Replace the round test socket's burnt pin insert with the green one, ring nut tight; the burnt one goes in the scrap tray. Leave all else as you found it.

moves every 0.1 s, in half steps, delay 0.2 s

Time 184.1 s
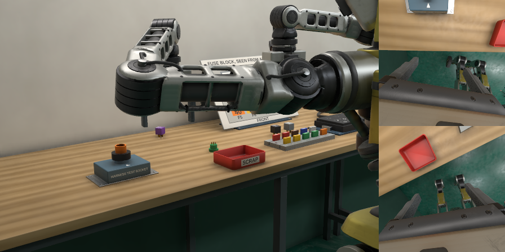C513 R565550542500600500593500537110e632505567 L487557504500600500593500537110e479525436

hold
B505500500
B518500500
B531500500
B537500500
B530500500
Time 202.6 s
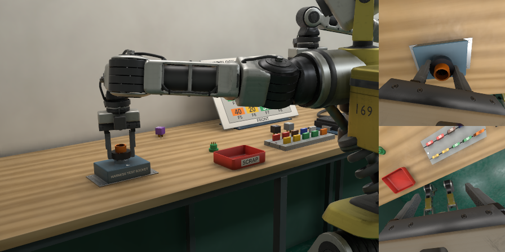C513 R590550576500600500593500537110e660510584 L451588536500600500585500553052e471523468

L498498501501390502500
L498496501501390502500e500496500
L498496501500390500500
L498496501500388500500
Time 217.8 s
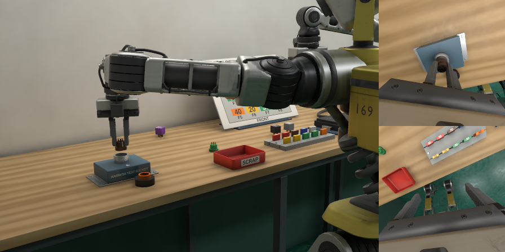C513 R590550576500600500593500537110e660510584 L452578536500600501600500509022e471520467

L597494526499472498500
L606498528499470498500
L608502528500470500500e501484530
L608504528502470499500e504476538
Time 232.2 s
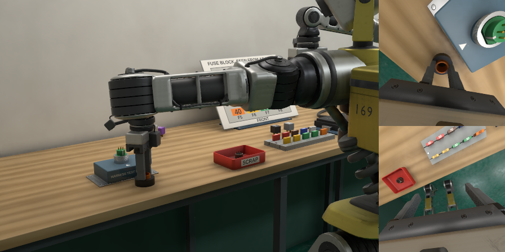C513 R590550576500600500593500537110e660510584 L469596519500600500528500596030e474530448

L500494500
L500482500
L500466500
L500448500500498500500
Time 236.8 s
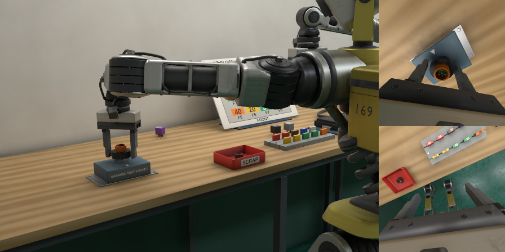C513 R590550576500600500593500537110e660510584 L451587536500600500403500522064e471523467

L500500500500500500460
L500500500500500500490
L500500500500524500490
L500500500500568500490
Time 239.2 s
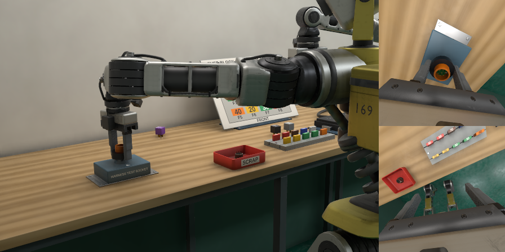C513 R590550576500600500593500537110e660510584 L451588536500600500555500416053e471524467

L500502500501610502500
L500502500501608502500e502494499
L500502500501608502500
L500502500500610500500
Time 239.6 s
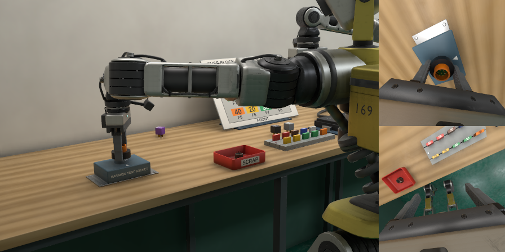C513 R590550576500600500593500537110e660510584 L451588536500600500476500403053e471524468

L500502500500586500500
L500502500500542500500
hold
hold
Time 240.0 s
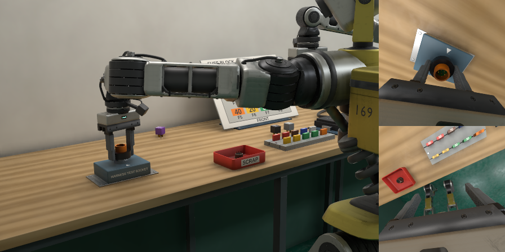C513 R590550576500600500593500537110e660511584 L451588536500600500426500433053e471524467

L500502500500500500510
hold
hold
hold
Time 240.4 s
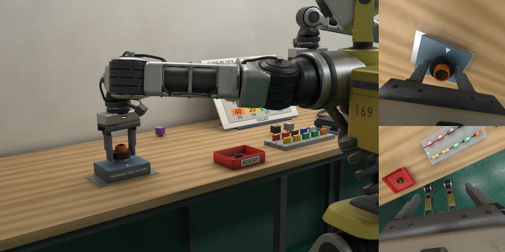C513 R590550576500600500593500537110e660511584 L451588536500600500426500433063e471524467

L500498500500492500500
L500498500500456500500
L500500500500420500500
L500500500500402500500
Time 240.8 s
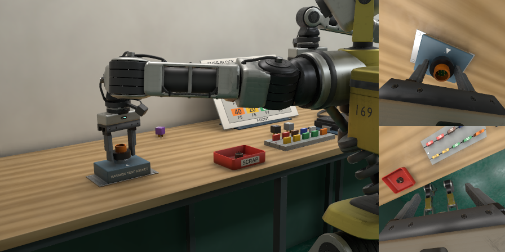C513 R590550576500600500593500537110e660511584 L451588536500600500436500423063e471524467

L500500500500398500500e500496500
L500500500500398500500
L500500500500398500500
L500500500500398500500
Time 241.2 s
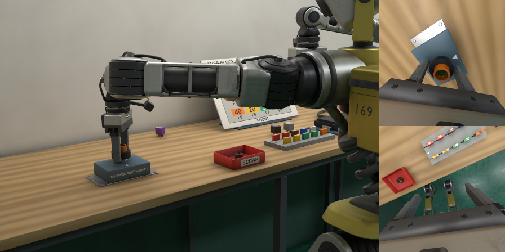C513 R590550576500600500593500537110e660510584 L451588536500600500505500400063e471524467

L500500500500398500500e502494499
L500500500500398500500
L498498501501398502500
L500500500500398500500
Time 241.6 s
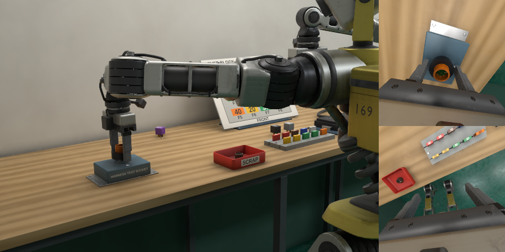C513 R590550576500600500593500537110e660510584 L451588536500600500579500439063e471524467

L500500500502398499500
L500500500500398500500e500498500
L500500500500398500500
L500500500500398500500
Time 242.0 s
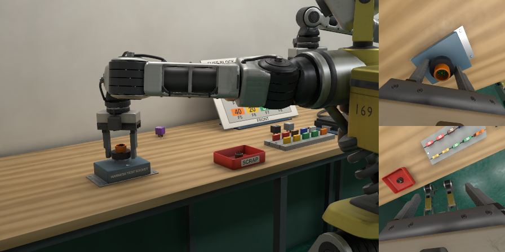C513 R590550576500600500593500537110e660510584 L451588536500600500599500511063e471524467

L500500500500398500500e501494502
L500500500500398500500
L500498500502398499500
L500500500502398499500
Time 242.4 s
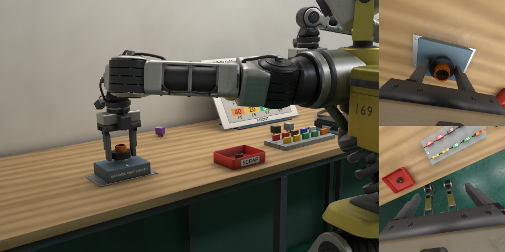C513 R590550576500600500593500537110e660510584 L451588536500600500571500570063e471523468

L500500500500400500500
L500500500500400500500
L500500500500398500500e502492499
L500500500500398500500
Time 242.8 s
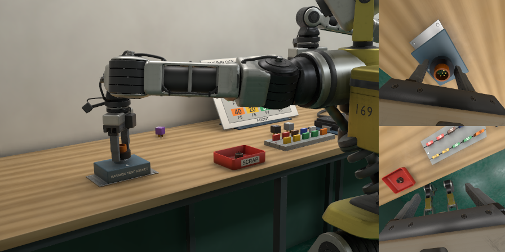C513 R590550576500600500593500537110e660510584 L451588536500600500503500600063e471524467

L501498502500406500500
L500500500500440500500
hold
hold
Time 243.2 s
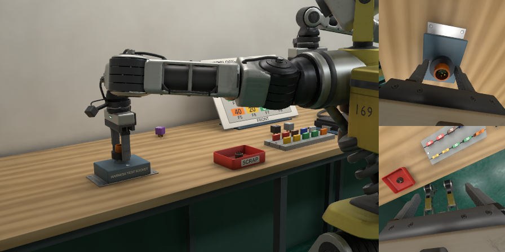C513 R590550576500600500593500537110e660510584 L451588536500600500442500581063e471523468

L500500500500500500500
hold
L500500500500500500460
L502500499500500500460
L500500500500500500460
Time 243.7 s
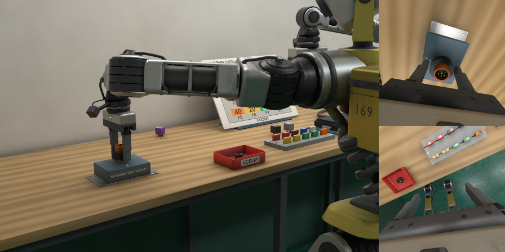C513 R590550576500600500593500537110e660510584 L451588536500600500442500581052e471523468

L500500500500500500490
L500500500500508500490
L500502500500544500490
L500502500500580500500
L500502500500598500500
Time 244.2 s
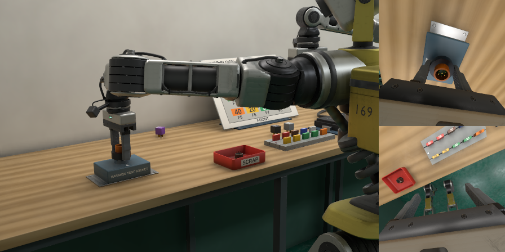C513 R590550576500600500593500537110e660510584 L451588536500600500447500585052e471523468

L500502500500602500500e500498500
L500502500500602500500
L500502500500602500500
L500502500500602500500
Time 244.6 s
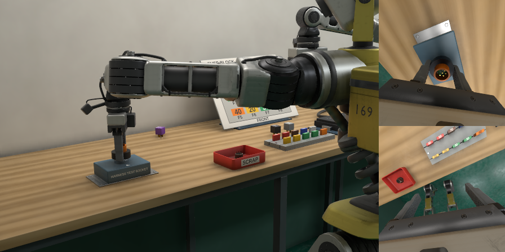C513 R590550576500600500593500537110e660510584 L451588536500600500517500599052e471523467

L500502500500602500500e500500500
L500502500500602500500
L500502500500602500500
L500502500500602500500
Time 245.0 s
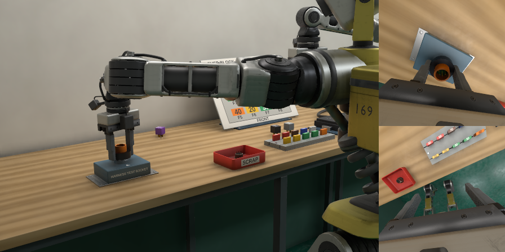C513 R590550576500600500593500537110e660510584 L451588536500600500580500560052e471524467

L500502500500602500500e502494499
L500502500500602500500
L500502500500602500500
L500502500500602500500
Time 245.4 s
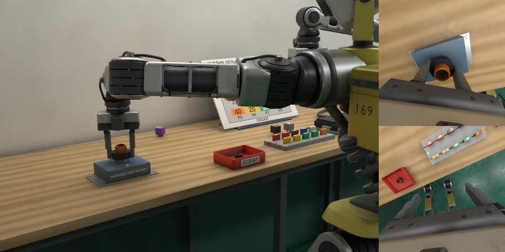C513 R590550576500600500593500537110e660510584 L451588536500600500599500487052e471523467

L500502500500602500500
L500502500500602500500
L500502500501602502500e500498500
L500502500501602502500
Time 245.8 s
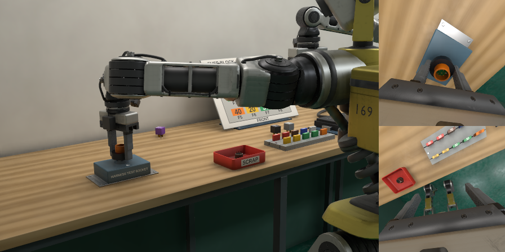C513 R590550576500600500593500537110e660510584 L451588536500600500563500422052e471524467

L500502500501602502500
L500502500501602502500
L500502500500602500500
L500502500500602500500e502494499
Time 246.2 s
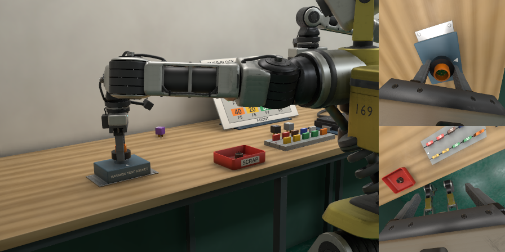C513 R590550576500600500593500537110e660510584 L451588536500600500491500400052e471524467

L500502500500596500500
L500502500500560500500
hold
hold
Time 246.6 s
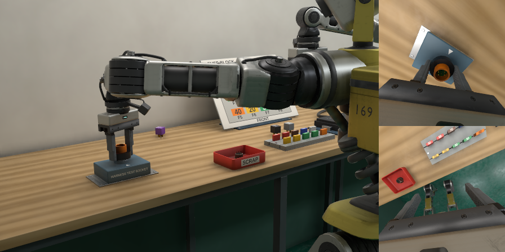C513 R590550576500600500593500537110e660511584 L451588536500600500429500430052e471524467

hold
L500502500500500500511
hold
hold
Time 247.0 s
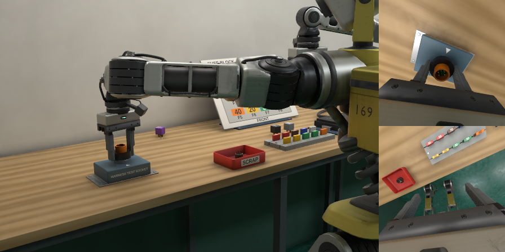C513 R590550576500600500593500537110e660510584 L451588536500600500426500433063e471524467

L500500500
L500500500500478500500
L500500500500438500500
L500500500500408500500
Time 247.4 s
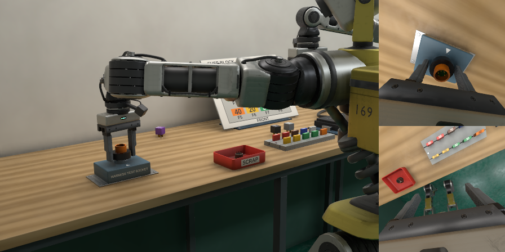C513 R590550576500600500593500537110e660510584 L451588536500600500430500428063e471524467

L500500500500398500500
L500498500501398502500e500496500
L500500500500398500500
L500500500500398500500
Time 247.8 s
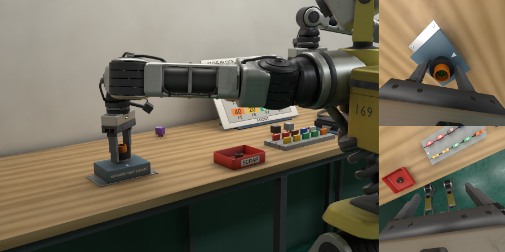C513 R590550576500600500593500537110e660510584 L451588536500600500486500401063e471524467

L500500500500398500500
L500498500500398500500
L500500500500398500500e502492499
L500500500500398500500
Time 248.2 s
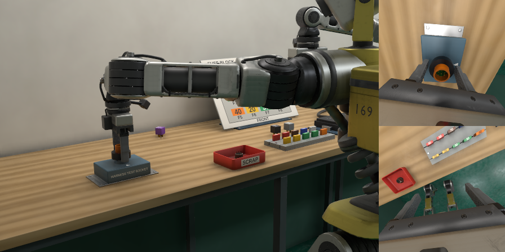C513 R590550576500600500593500537110e660510584 L451588536500600500566500425063e471524467

L500500500500398500500
L500500500500398500500
L500500500500398500500
L500500500502400499500
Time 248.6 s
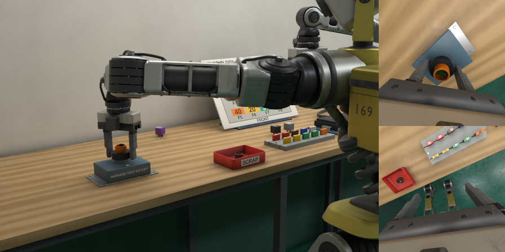C513 R590550576500600500593500537110e660510584 L451588536500600500598500482063e471524467

L500500500502398499500e500496500
L500500500500398500500
L500500500500398500500
L500500500500398500500
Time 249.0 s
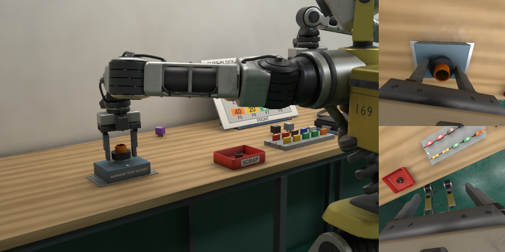C513 R590550576500600500593500537110e660510584 L451588536500600500578500563063e471523467

L500500500500398500500e502494499
L500500500500398500500
L500498500500398500500
L500500500500398500500
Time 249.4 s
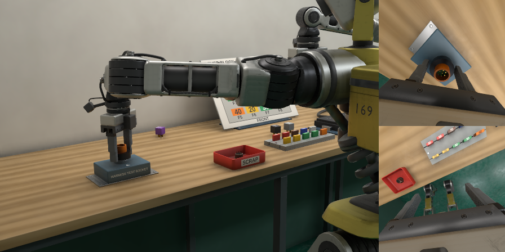C513 R590550576500600500593500537110e660510584 L451588536500600500512500599063e471523467

L500500500500398500500
L500500500502422499500
L500500500502462499500
hold
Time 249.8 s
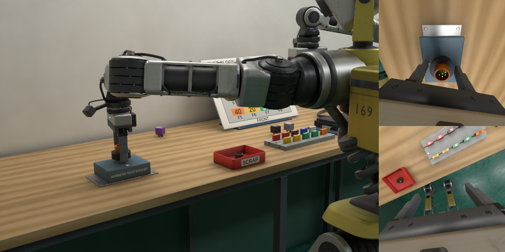C513 R590550576500600500593500537110e660510584 L451588536500600500450500586063e471524467

hold
L500500500500502500460
L500500500500500500460
L500500500498500501460
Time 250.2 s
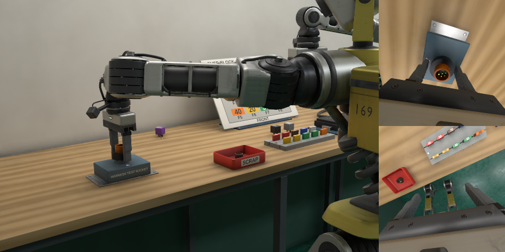C513 R590550576500600500593500537110e660510584 L451588536500600500442500581051e471524467

L500500500500500500490
L500500500500508500490
L500500500500542500490e501492502
L500502500500580500500
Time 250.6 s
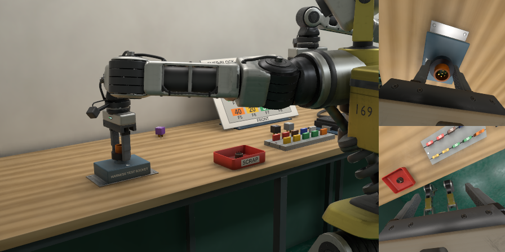C513 R590550576500600500593500537110e660510584 L451588536500600500442500582051e471524467

L500502500498598501500
L500502500500602500500
L500502500500602500500
L500502500498602501500
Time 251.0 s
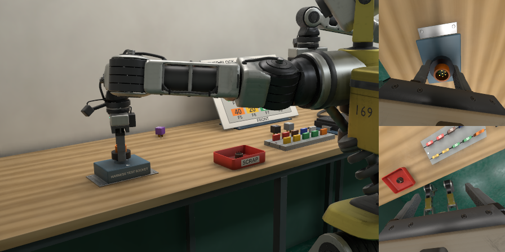C513 R590550576500600500593500537110e660511584 L451588536500600500497500600051e471523467

L500502500500602500500e500498500
L500502500501602502500
L500502500501602502500
L500502500500602500500
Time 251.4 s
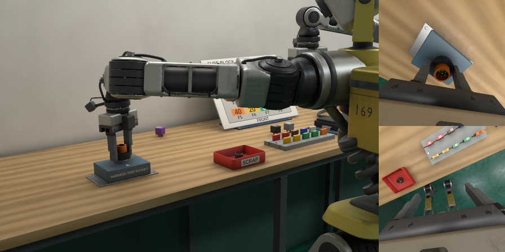C513 R590550576500600500593500537110e660510584 L451588536500600500567500574051e471524467

L500502500500602500500e502494499
L500502500501602502500
L500502500501602502500
L500502500501604502500
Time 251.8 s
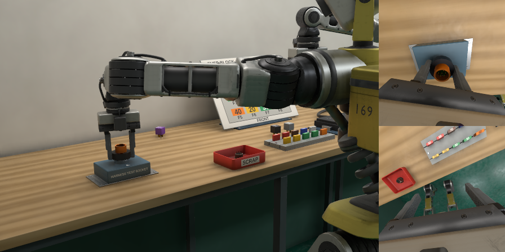C513 R590550576500600500593500537110e660510584 L451588536500600500600500507051e471523468

L500502500501602502500
L500502500501602502500
L500502500501602502500e500496500
L500502500501602502500
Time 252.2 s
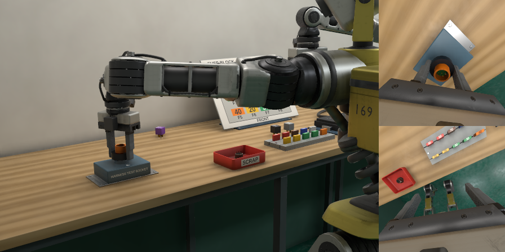C513 R590550576500600500593500537110e660510584 L451588536500600500570500428051e471524468

L500502500500602500500
L500502500500602500500
L500502500500602500500
L500502500500602500500
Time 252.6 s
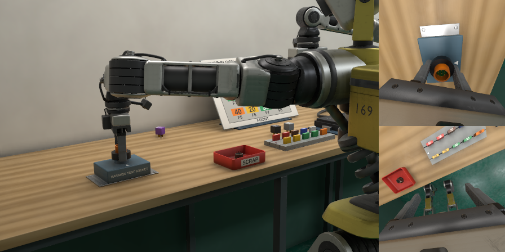C513 R590550576500600500593500537110e660510584 L451588536500600500510500401051e471524468

L500502500500602500500e502494496
L500502500500596500500
L500502500500560500500
L500502500500522500500
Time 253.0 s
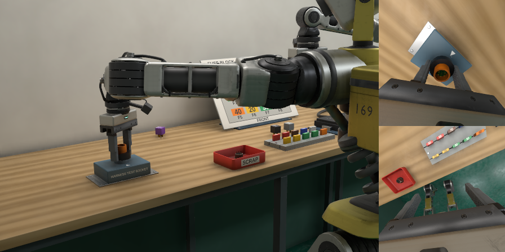C513 R590550576500600500593500537110e660510584 L451588536500600500433500426051e471524468

hold
hold
L500502500500498500512
hold
